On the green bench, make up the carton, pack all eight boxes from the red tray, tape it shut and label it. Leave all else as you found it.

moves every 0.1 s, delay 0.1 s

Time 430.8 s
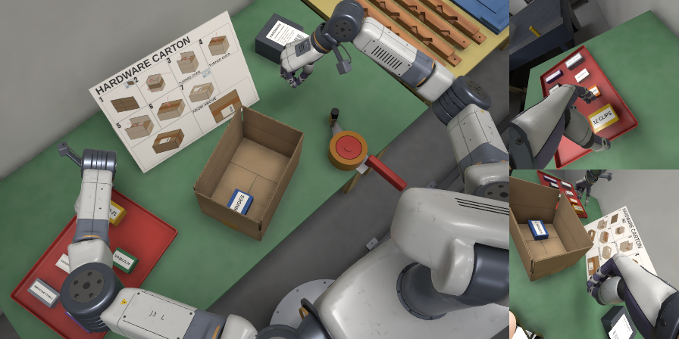C568 R522750410504600500401504490000t515541623i521551626m504550625r487551622l472553610e611724379 L393784341503595530556474579084t515503624i524404625m507403625r490460566l479460559e425706271

hold
L501513500t500494500i500505500m499505500
L501525500
L501532500i500505500m500505500
L500531500t500495500i500505500m500505500
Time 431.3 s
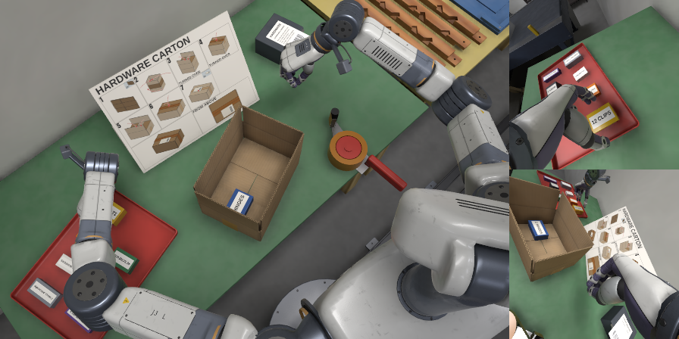C568 R522750410504600500401504490000t515541623i521551626m504550625r487551622l472553610e611724379 L393789341503596529556474579076t515498624i524408625m506407625r490460566l479460559e426708272

L500528500t500495500i500505500m500505500
L500521500t500495500i500505500m500505500
L500511500t500495500i500505500m500505500
Lt500495500i500505500m500505500
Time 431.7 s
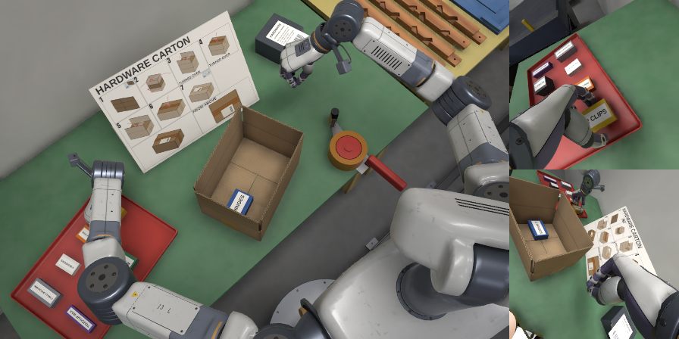C568 R521750411504600500401504490000t515541623i521551626m504550625r487551622l472553610e611724379 L393801341503595529556474579065t515493624i523413625m506412625r490460566l479460559e430714275

Lt500495500i500505500m500505500
Lt500496500i500505500m500505500
Lt500496500i500505500m500505500
Lt500496500i501500500m500505500
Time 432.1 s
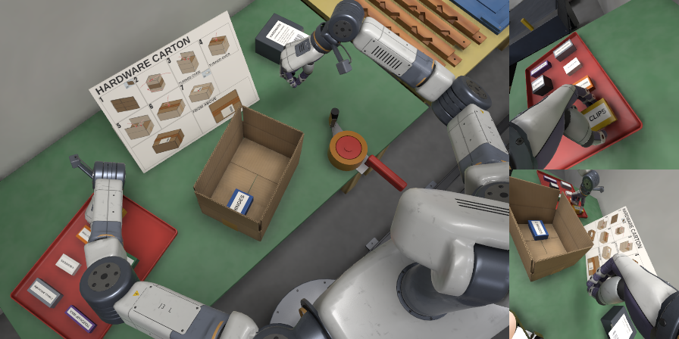C568 R521750410504600500401504490000t515541623i521551626m504550625r487551622l472553610e611724379 L393802341503595529556474579054t515488624i523419625m506418625r490460566l479460559e430715276

Lt500496500i500499500m500505500
Lt500497500i500502500m500501500
L500500500t500491499i499506500m500504499r500500498l500500499
Lt501484498i499509499m500508498r500500497l500500497
Lt501483497i499508499
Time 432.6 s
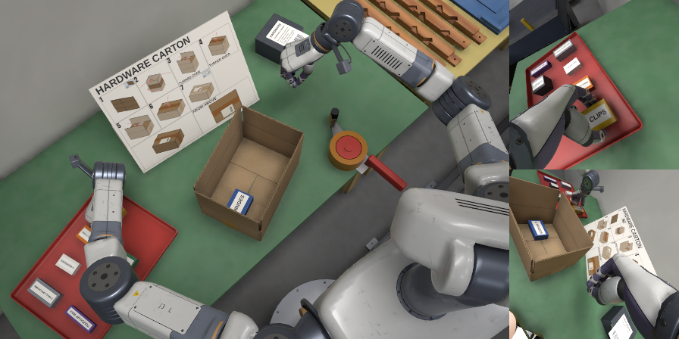C568 R522750410504600500401504490000t515541623i521551626m504550625r487551622l472553610e611724379 L393802341503596529556474579050t515486624i524421625m506421626r490460566l479460559e430715276

L500498500t501482497i499510499m500510498r500500497e498495501
L500484500r500500497l501499498
L500467500l501499498
L503449501500502500500r500500497l501499498
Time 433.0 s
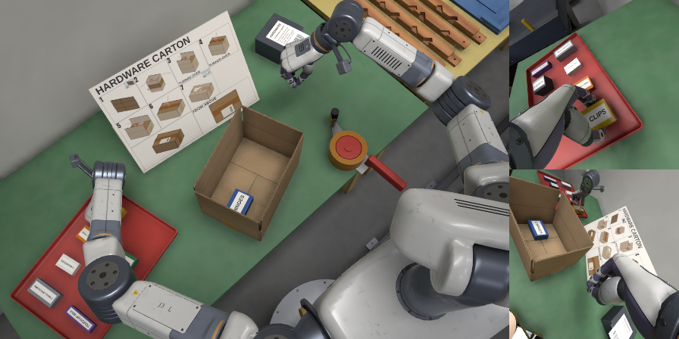C568 R521750411504600500401504490000t515541623i521551626m504550625r487551622l472553610e611725379 L393800341503596529556474579047t515484624i523422626m506422626r490460562l479460556e429713275

L509440502500506500500l500500498
L521438506500516500500r500499497l500500498e488468483
L533442511499526500500
L541450514499532500500r500499498l500499498
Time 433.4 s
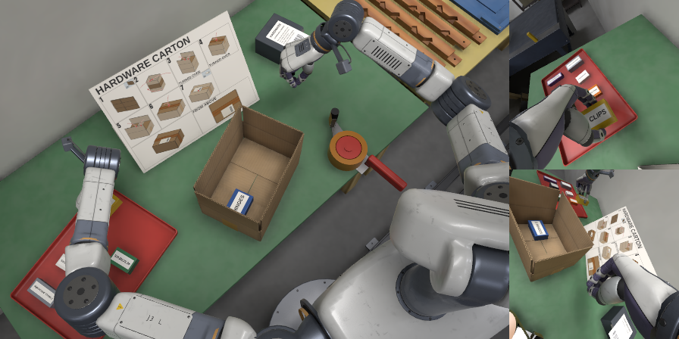C568 R521750410504600500401504490000t515541623i521551626m504550625r487551622l472553610e611725379 L397777342506595529564474572047t515484624i523422626m506422626r490460559l479459553e424702268

L545457515500534499500
L551461516500536499500r500499498
L556465518500535500500e500484503
L563472521500532500500e503485514
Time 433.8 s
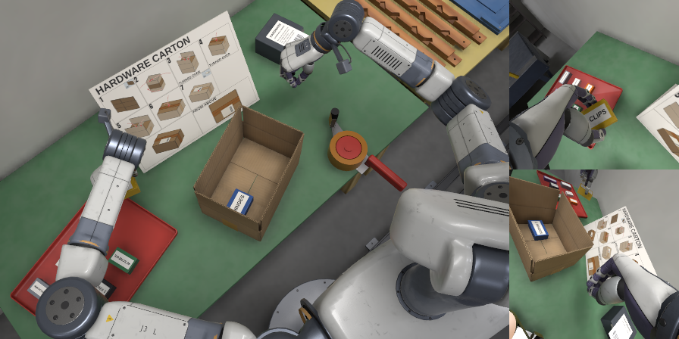C568 R521750411504600500401504490000t515541623i521551626m504550625r487551622l472553610e611725379 L417758348519596522591474534047t515484624i523422626m506422626r490459557l478459551e422693264

L569479522500529499500e506490522
L571488523500524499500e510495530
L572495523500520500500e513499537
L572498522500518500500e517498540
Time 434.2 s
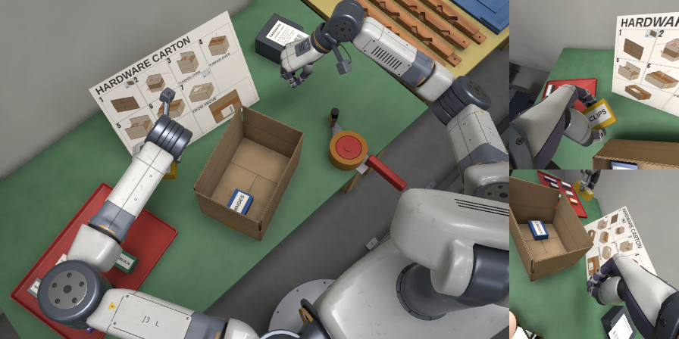C568 R522750410504600500401504490000t515541623i521551626m504550625r487551622l472553610e611725379 L441749355526596514597474497047t515484624i523422626m506422626r490458556l478458551e424689272

L572498522500517499500e521499543
L572498522500517499500e525500544
L571499522500517500500e528502544
L561499519500515500500e527502537
